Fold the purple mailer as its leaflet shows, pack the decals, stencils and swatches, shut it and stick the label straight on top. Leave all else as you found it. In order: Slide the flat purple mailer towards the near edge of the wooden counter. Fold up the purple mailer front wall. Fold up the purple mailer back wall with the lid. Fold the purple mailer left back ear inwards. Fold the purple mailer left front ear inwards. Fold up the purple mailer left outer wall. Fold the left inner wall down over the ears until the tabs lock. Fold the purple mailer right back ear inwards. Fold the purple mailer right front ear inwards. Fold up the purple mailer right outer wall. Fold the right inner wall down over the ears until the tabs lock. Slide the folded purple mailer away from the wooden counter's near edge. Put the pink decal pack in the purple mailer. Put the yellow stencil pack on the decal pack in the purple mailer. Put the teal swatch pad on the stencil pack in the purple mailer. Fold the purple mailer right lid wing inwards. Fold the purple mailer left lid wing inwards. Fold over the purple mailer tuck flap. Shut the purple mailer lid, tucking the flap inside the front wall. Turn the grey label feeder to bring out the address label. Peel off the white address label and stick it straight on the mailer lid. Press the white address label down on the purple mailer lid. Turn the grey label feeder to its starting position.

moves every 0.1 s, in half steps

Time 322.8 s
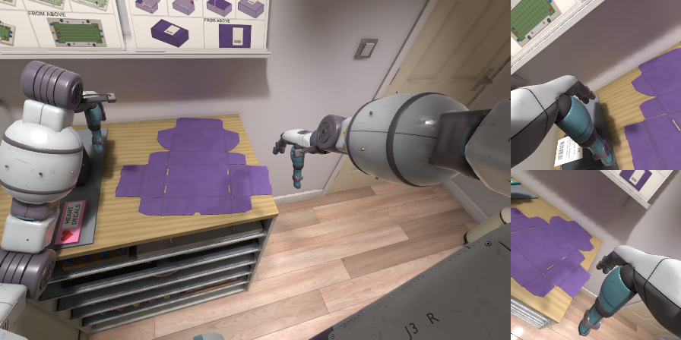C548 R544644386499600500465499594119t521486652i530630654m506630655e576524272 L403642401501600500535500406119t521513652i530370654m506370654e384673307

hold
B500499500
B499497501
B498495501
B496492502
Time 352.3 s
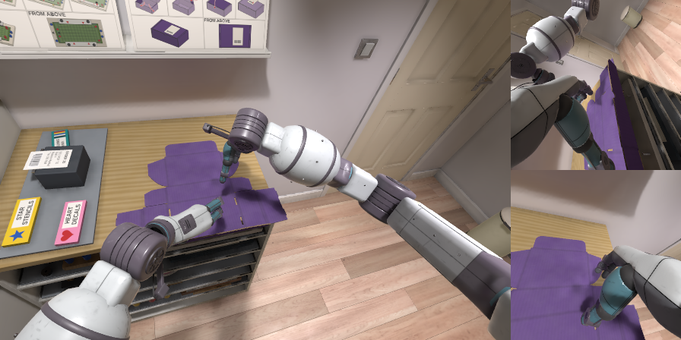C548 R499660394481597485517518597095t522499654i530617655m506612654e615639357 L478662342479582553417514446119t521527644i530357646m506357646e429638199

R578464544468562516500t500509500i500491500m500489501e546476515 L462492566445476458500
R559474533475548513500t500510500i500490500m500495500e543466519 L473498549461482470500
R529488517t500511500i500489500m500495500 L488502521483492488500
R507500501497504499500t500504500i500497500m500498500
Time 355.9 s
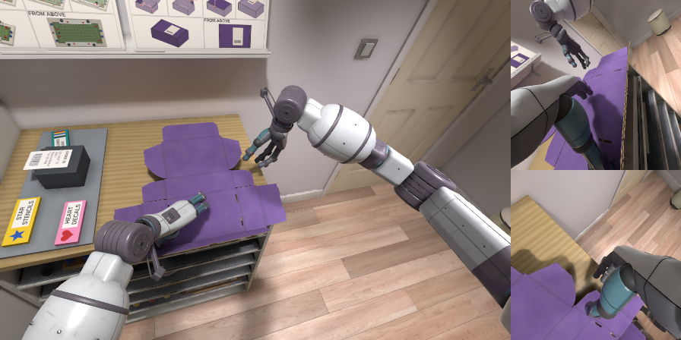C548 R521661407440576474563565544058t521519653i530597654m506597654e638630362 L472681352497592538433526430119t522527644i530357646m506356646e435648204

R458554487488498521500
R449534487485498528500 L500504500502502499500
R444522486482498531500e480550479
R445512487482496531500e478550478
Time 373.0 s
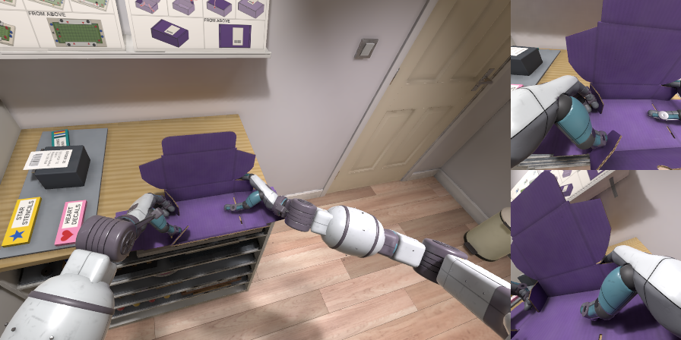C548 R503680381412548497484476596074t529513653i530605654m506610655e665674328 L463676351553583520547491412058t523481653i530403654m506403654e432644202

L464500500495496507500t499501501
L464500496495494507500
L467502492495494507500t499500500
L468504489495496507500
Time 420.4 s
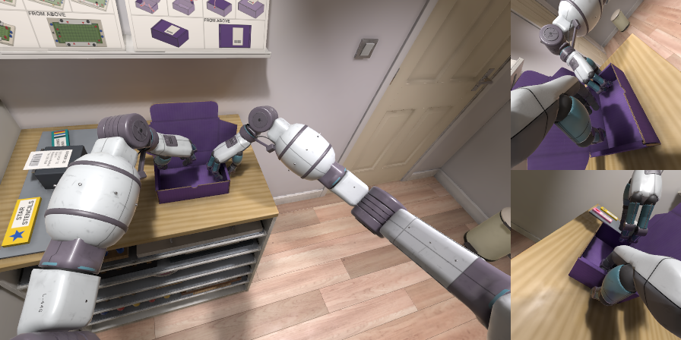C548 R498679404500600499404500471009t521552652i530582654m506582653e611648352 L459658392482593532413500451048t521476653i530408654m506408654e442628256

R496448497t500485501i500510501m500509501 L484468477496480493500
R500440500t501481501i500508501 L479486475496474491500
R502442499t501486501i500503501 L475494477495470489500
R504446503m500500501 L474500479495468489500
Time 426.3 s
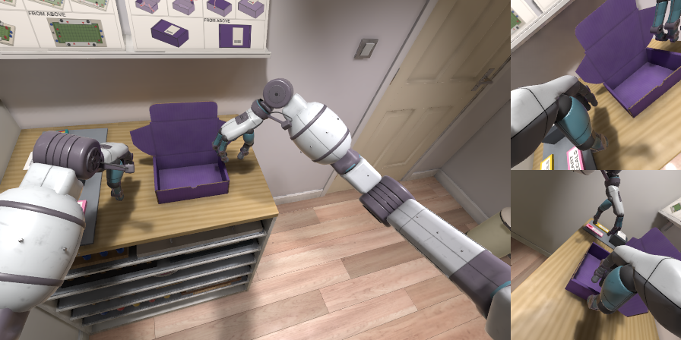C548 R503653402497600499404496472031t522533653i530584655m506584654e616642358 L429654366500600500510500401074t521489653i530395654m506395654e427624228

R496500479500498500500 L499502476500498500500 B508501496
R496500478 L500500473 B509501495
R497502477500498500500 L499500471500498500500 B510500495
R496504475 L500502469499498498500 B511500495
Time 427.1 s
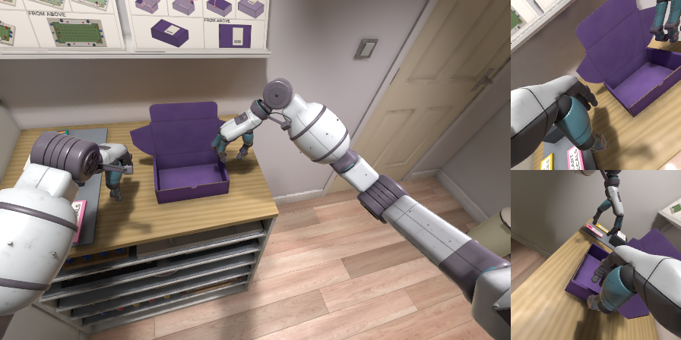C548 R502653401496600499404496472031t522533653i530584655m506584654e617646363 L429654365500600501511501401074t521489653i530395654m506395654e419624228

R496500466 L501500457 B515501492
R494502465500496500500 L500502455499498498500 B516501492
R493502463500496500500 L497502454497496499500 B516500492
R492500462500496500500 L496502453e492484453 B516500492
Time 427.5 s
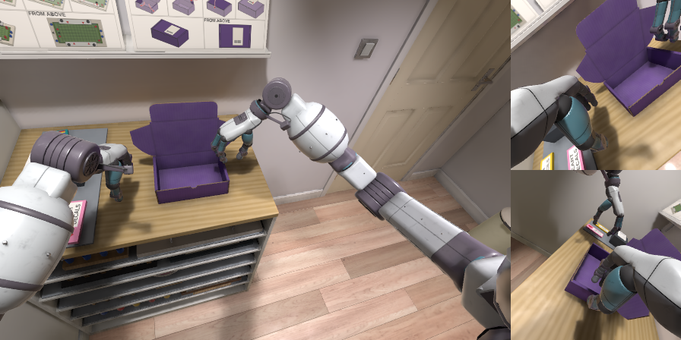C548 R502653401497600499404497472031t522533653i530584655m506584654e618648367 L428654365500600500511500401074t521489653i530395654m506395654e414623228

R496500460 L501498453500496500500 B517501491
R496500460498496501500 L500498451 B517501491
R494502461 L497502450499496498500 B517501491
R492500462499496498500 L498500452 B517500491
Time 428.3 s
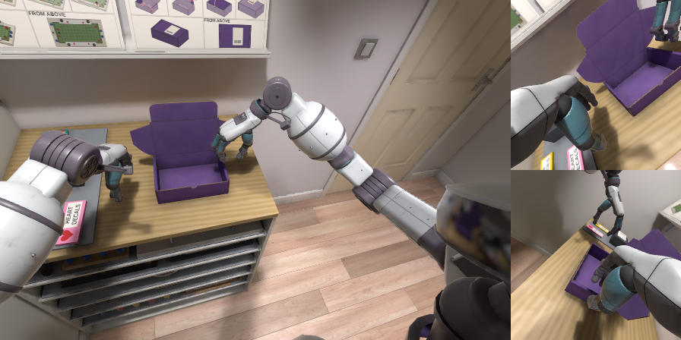C548 R502653401497600500404497472031t522533653i530584655m506584654e619653375 L428654365500600500511500401074t521489653i530395654m506395654e405615227

R493500463498496501500 L498498456 B516500492
R494502465 L499500458498498501500 B515500492
R495500467500496500500 L499500458498496501500 B515501492
R495500467 L502500459 B514501493
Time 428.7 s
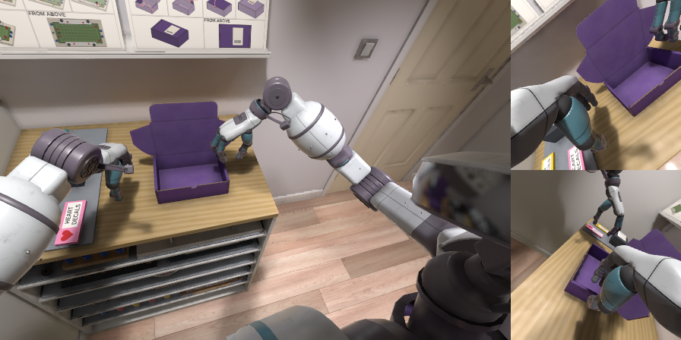C548 R502653401496600499404496472031t522533653i530584655m506584654e619655379 L428654365499600500511500401074t521489653i530395654m506395654e401610228

R493498468500498500500 L498500461499498498500 B513500493
R494500470498498501500 L497500463499496498500 B512500494
R498500474498496501500 L501498466 B511501494
R499500476 L501500470500498500500 B511501495
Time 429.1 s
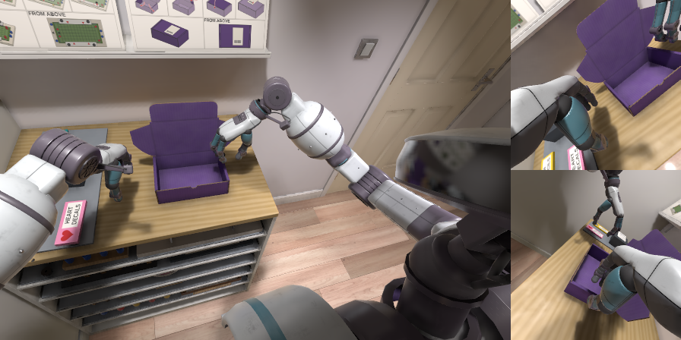C548 R502653401496600499404496472031t522533653i530584655m506584654e619656382 L428654365500600500511500401074t521489653i530395654m506395654e399605228

R496498478 L500500473 B510500495
R495500480499498498500 L499500476500498500500 B508500496
R498500483 L499500480 B507500496
R499498485500498500500 L499498480 B506500496
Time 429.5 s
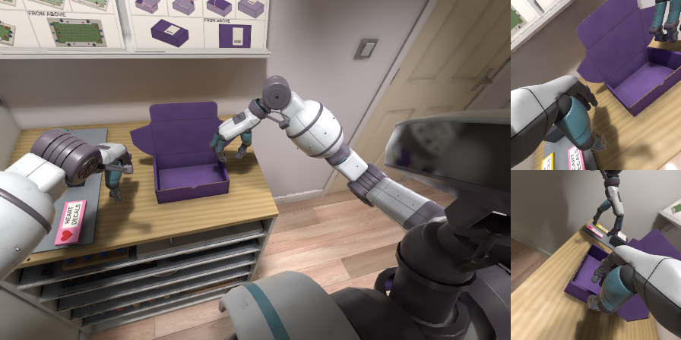C548 R501653401497600499404496472031t522533653i530584655m506584654e619657384 L428654365500600500511500401074t521489653i530395654m506395654e398601228

R498500487 L501500484 B505500497
R500502491 L501500488499498498500 B504501498
R499500494 L498500492 B503500499
hold
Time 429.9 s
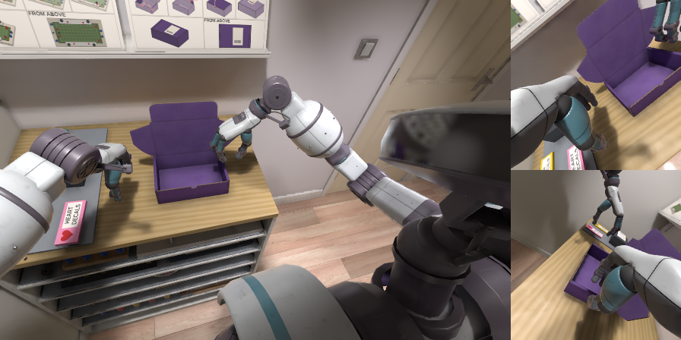C548 R501653401497600499404496472031t522533653i530584655m506584654e620658385 L428654365500600500511500401074t521489653i530395654m506395654e397599228

hold
R502500499
hold
hold
hold
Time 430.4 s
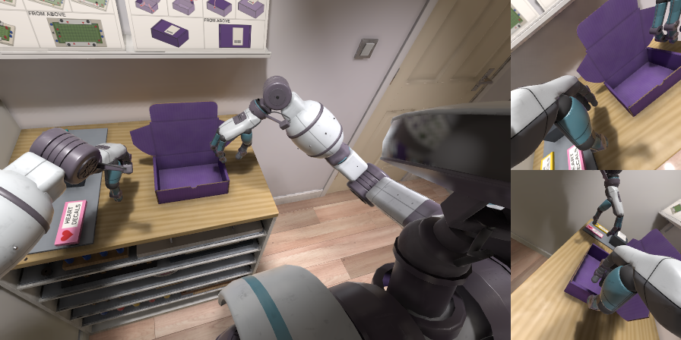C548 R502653401497600499404496472031t522533653i530584655m506584654e620658385 L428654365500600500511500401074t521489653i530395654m506395654e397599228

R513498500496530500500t500496500i500503499m500503500 L488500495500484500500
R527496500490562498500t500493500i500507499m500507500 L477498489500470500500
R532494497488572499500t500490500i500510500m500510500 L475496486501464502500
R532494497488572499500t500490500i500511500m500511500 L475496486501464502500
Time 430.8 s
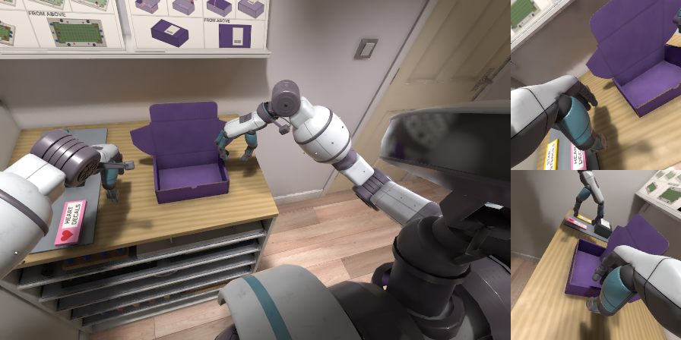C548 R506652401496600494400497508044t521526653i530590654m506590654e626661383 L424653363500600500529500404074t521489653i530395654m506395654e398597227

R530496503487572500500t500489500i500510500m500511500 L471500487498464501500
R530498507486572503500t500489500i500510500m500510500 L471502487498464501500
R534500514485570510500t500489500i500511500m500510500 L472500489499464503500
R539500521483566515500t500489500i500511500m500510500 L474498488499464503500
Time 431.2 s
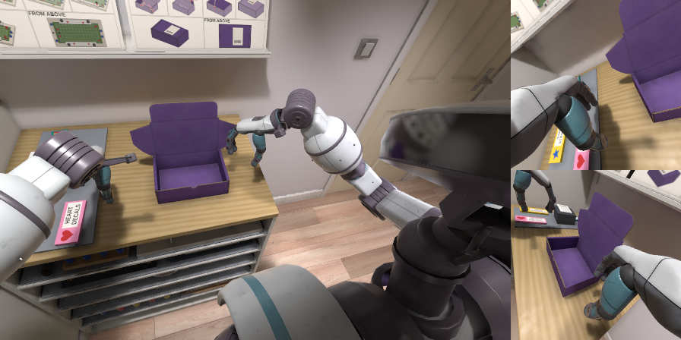C548 R512652402487598486419497559072t521512653i530604655m506604654e632667377 L418653361500600500554500416074t521489653i530395654m506395654e398597226

R543500528479564521500t500491500i500509500m500509500e526548449 L476498487501466502500
R544502534479564526500t500494500e524554441 L474500488501466502500
R542506535480564528500 L473500487498464501500
R538506532481560525500 L472500489498464501500
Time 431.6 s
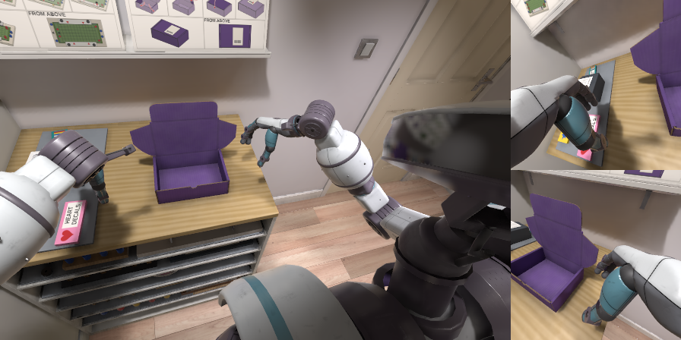C548 R521652409461591484457498590089t521503653i530613655m506613654e638678365 L412653358500600501575501434074t521489653i530395654m506395654e398598228

R523504520487538515500 L472498489498464501500
L472498489499464503500
L474500488499464503500
L474500488498464501500
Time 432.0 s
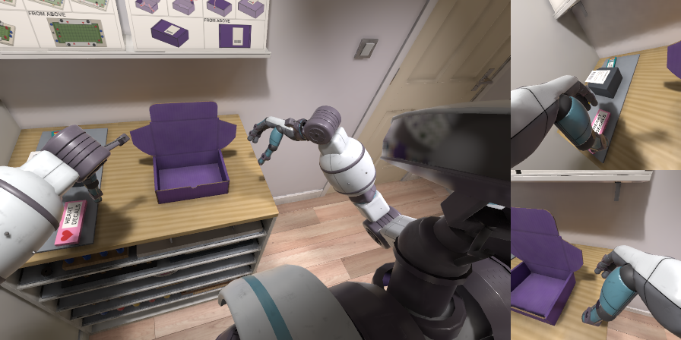C548 R523652411452587486473500596090t521503653i530613655m506613654e638681361 L406652355499600501590502456074t521489653i530395654m506395654e397602231

L472500489498464501500
L474500488498464501500
L474500488498464501500
L472498489498464501500
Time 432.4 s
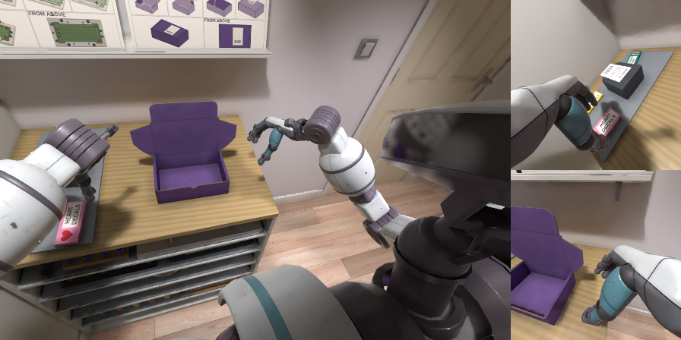C548 R523652411452587486472500596090t521503653i530613655m506613654e638681361 L400652353499600501598501483074t521489653i530395654m506395654e397605236

L474498488498466501500e499512525
L474500488499466503500e499510525
R502500499501500502500 L474500488499466503500
L475506490498468501500
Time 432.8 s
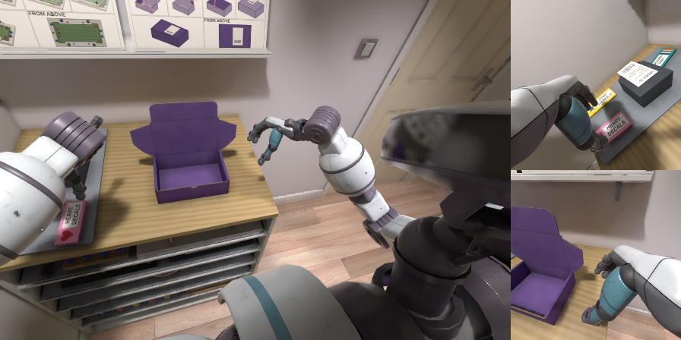C548 R523652411452587486472500596090t521503653i530613655m506613654e638682360 L394652350498600500600502509074t521489653i530395654m506395654e397608240

L481524494498474501500
L487546496498482501500
L494566496
L497576499500498500500
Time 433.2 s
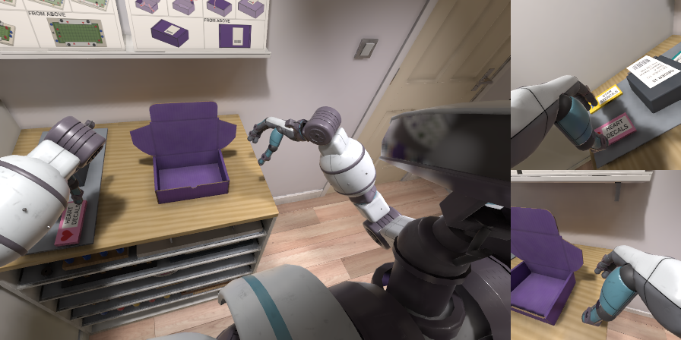C548 R524652411452586486472500596090t521503653i530613655m506613654e638682360 L391661349498600499597502523074t521489653i530395654m506395654e397612242

L500576500
L500566500
L501538497
L502512499
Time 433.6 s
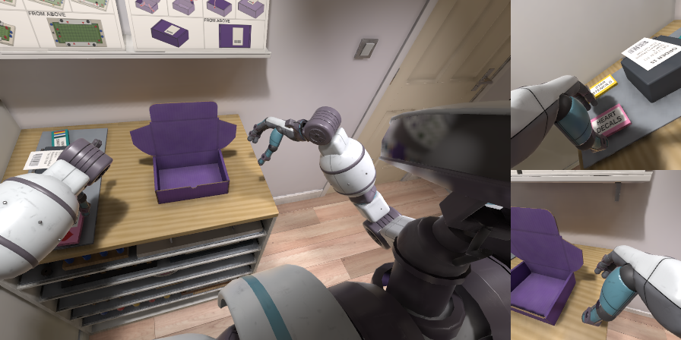C548 R523652411452586486472500596090t521503653i530613655m506613654e638682360 L391674349498600499597502523074t521489653i530395654m506395654e398616242

hold
R500500500 L500500500
hold
hold
R498500501 L498500501
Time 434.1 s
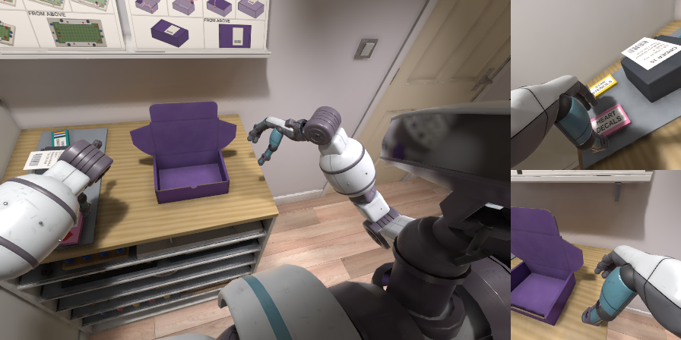C548 R523652411452586486472500596090t521503653i530613655m506613654e638682360 L391674349498600499597502523074t521489653i530395654m506395654e398616242

hold
hold
hold
L501512502
L503526501e500502504
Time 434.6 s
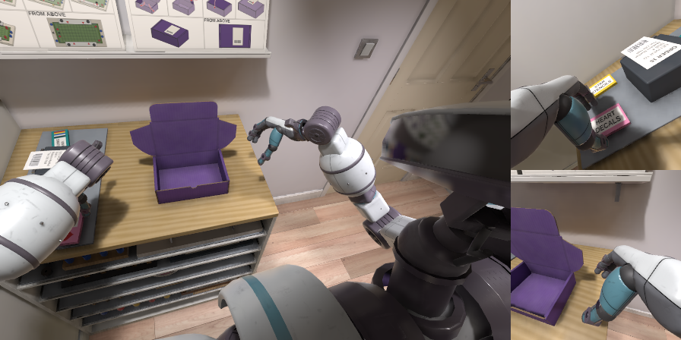C548 R523652411452586486472500596090t521503653i530613655m506613654e638682360 L391676349498600499597502523074t521489653i530395654m506395654e398616242

L503530501
L500522500
L500520500
L500520500
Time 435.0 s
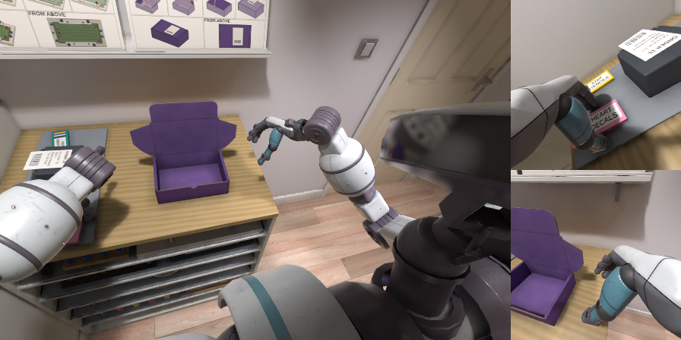C548 R523652411452586486472500596090t521503653i530613655m506613654e638682361 L391680349498600500597502523074t521489653i530395654m506395654e398617242

hold
hold
L500514500
hold
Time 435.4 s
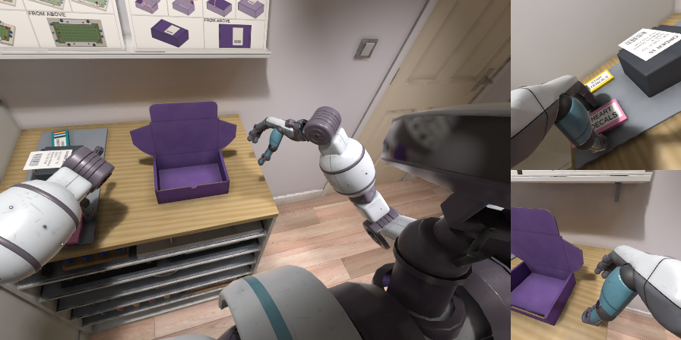C548 R523652411452586486472500596090t521503653i530613655m506613654e638682360 L391680349499600500597501523074t521489653i530395654m506395654e398617242

Lt500497500i500502500m500502500
L500508500t500494500i500506500m500505500
L500502500t500490500i500509500m500509500
Lt500488500i500510500m500511500
Lt500488500i500510500m500511500
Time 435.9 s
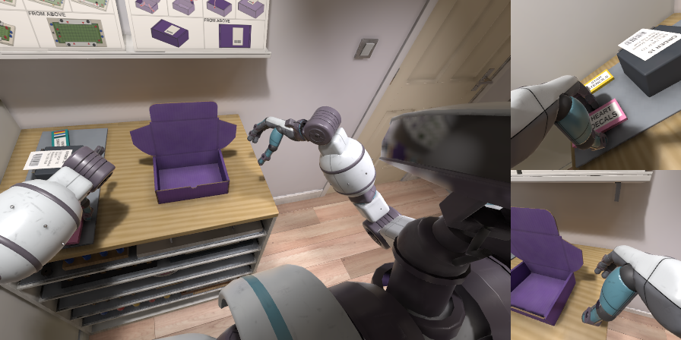C548 R523652411452586486472500596090t521503653i530613655m506613654e638682360 L391680349499600500597501523063t521485653i530402654m506402654e398617242

L497502499t500489500i500511500m500510500
Lt501500500i500501500m500501500
Lt500496499i500500499
Lt501491499i500503499m500500499
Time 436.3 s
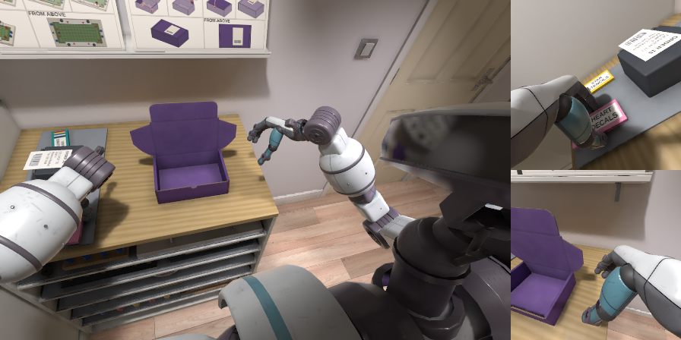C548 R523652411452586486472500596090t521503653i530613655m506613654e638682361 L391680349498600500597502523054t521483654i530409655m506409655e398617242

L500502500t501487498i500506499m500503499
hold
Lt501487498i500508499m500505499
Lt501488499
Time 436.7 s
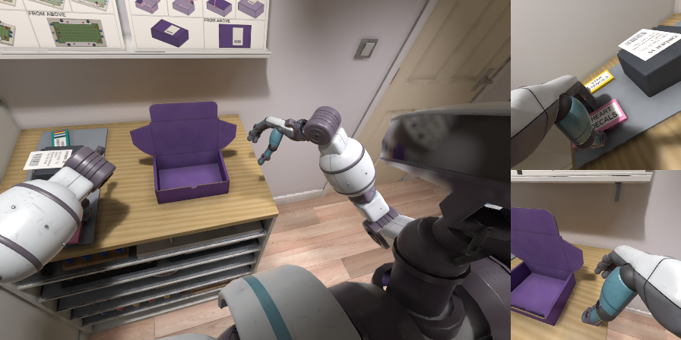C548 R523652411452586486472500596090t521503653i530613655m506613654e638682361 L391680349498600500597502523052t521481653i530409654m506409654e398617242

hold
hold
L500486500
L500470500
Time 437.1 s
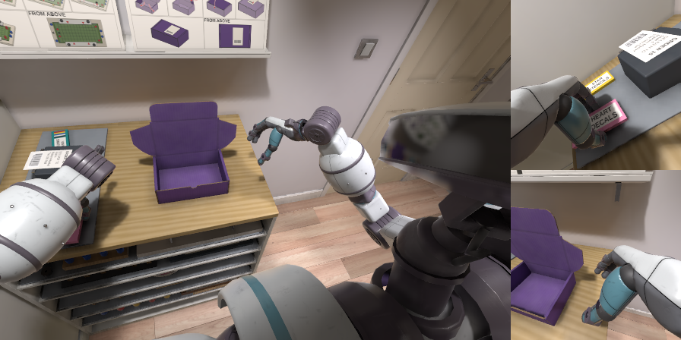C548 R523652411452586486472500596090t521503653i530613655m506613654e638682360 L391679349498600500597502523051t521481653i530409654m506409654e398617242

L500450500
L500438500
L500426500
L500422500
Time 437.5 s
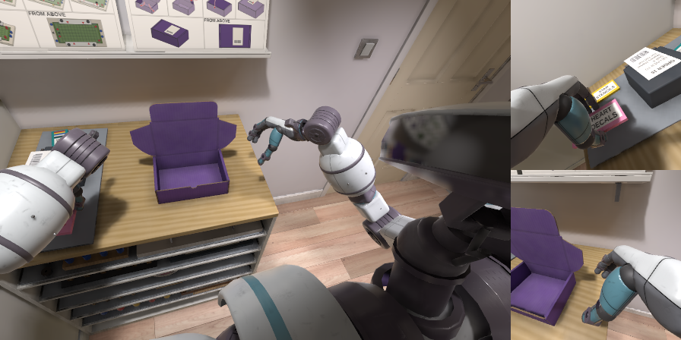C548 R523652411452586486472500596090t521503653i530613655m506613654e638682361 L391664349498600500597502523051t521481653i530409654m506409654e398614242

L500418500e496478506
L500424500e496480506
L500452500e498488505
hold
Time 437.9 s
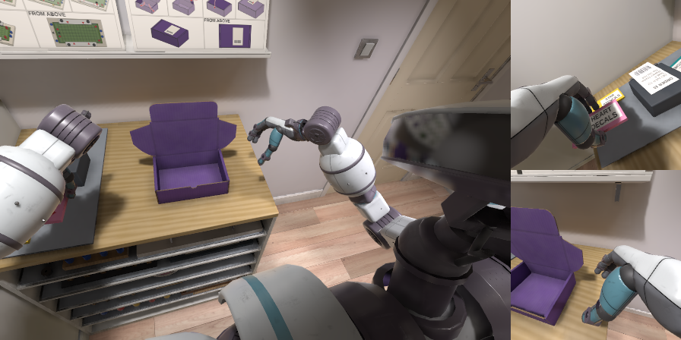C548 R523652411452586486472500596090t521503653i530613655m506613654e638681360 L391651349498600500597502523051t521481653i530409654m506409654e397610243

hold
L498502501
L504500504500502500500
L532502515499514498500
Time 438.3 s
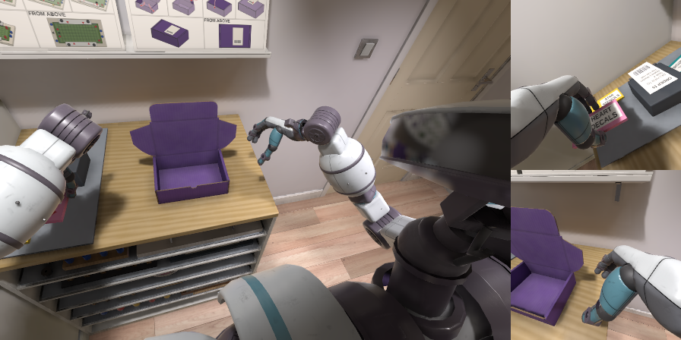C548 R523652411452586486472500596090t521503653i530613655m506613654e638681360 L392651350498600499598502521051t521481653i530409654m506409654e397610243

L559504529499528498500
R500500500 L572506536499534498500
L575506538498536496500
L575506538498536496500e501512529
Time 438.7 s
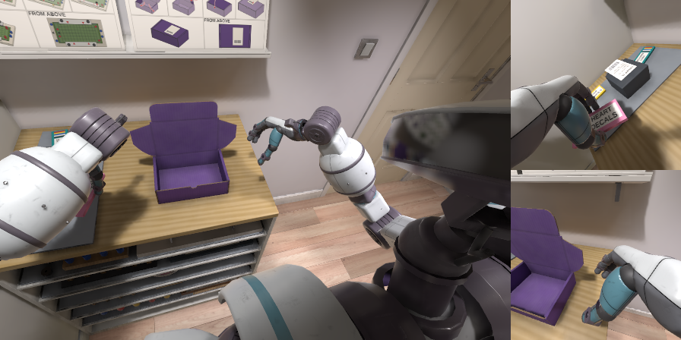C548 R523652411452586486472500596090t521503653i530613655m506613654e638681360 L408653357499600498600501495051t521481653i530409654m506409654e397614248

L574506537500534496500
L575506538500534496500t500487499
L576506540500536496500
L577506542500536496500
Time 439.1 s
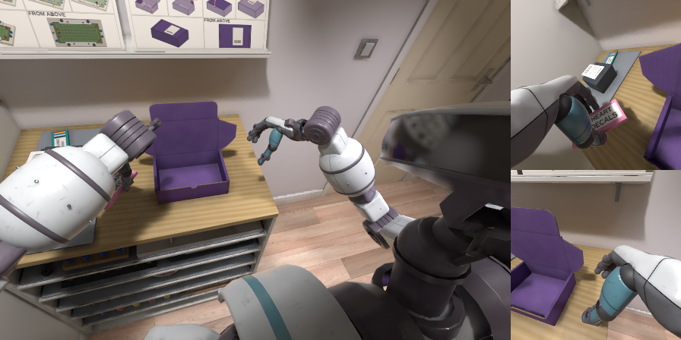C548 R523652411452586486472500596090t521503653i530613655m506613654e638682360 L425654366501600498595498469051t521481653i530409654m506409654e398618255

L577506542497534495500
L578506544498534496500e509520549
L581508546500534496500e511520548
L583508546500534496500e513522552
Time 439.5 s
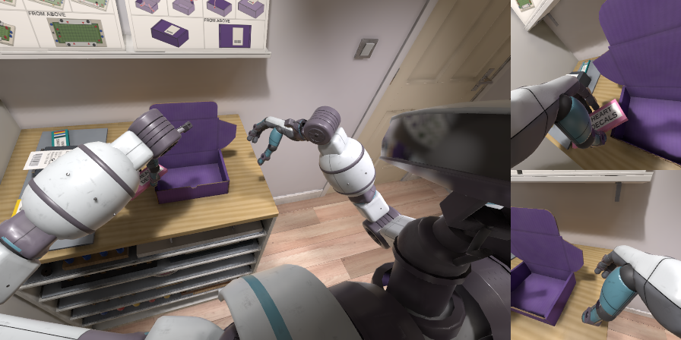C548 R523652411452587486472500596090t521503653i530613655m506613654e638682360 L442655375503600496584495446051t521481653i530409654m506409654e400623266

L584506547500536496500e516524555
L583508550500536496500e518524558
L583508550500534496500e521522559
L580510547498532496500e522522558
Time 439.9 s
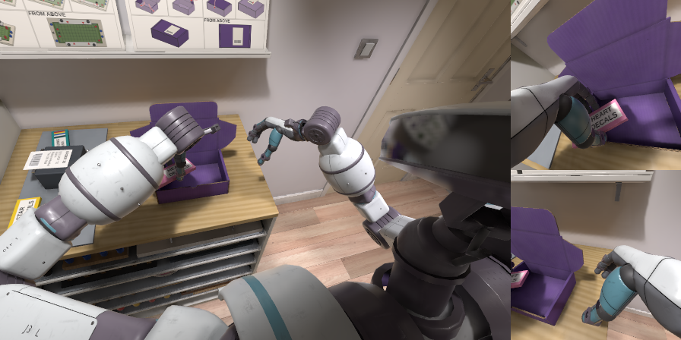C548 R523652411452587486472500596090t521503653i530613655m506613654e638682360 L461657386504600494566493426051t521481653i530409654m506409654e405628280

L572512545500530496500e523520551
L551528539500522496500e519522533
L529540530501514497500e513522518
L508550521e508520503
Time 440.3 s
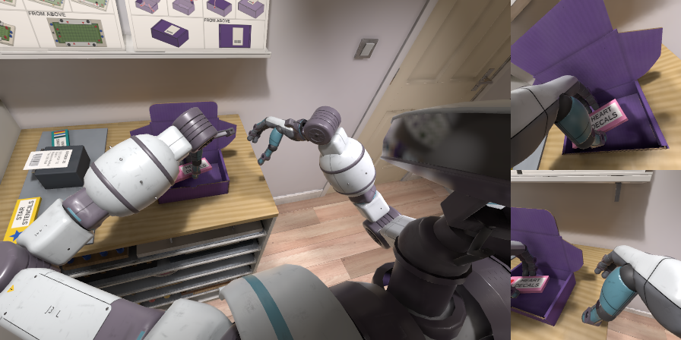C548 R523652411452586486472500596090t521503653i530613655m506613654e638682360 L470664394504600492554491417051t521481653i530409654m506409654e409632288

L498556514
L496554509
L498552501
L499546498
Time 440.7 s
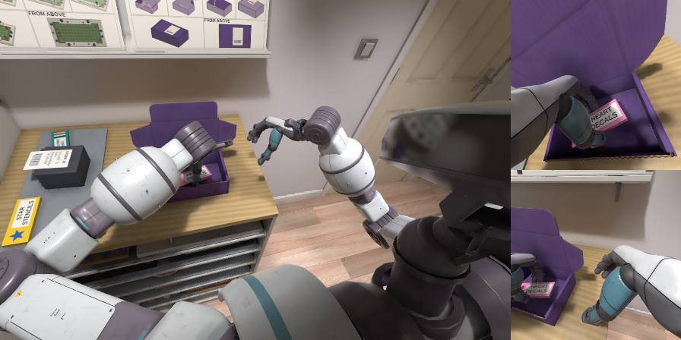C548 R523652411452586486472500596090t521503653i530613655m506613654e638682360 L470674395505600492555491417051t521481653i530409654m506409654e410637287

L500538500
L500530500500500500500
L500522500
L499512498
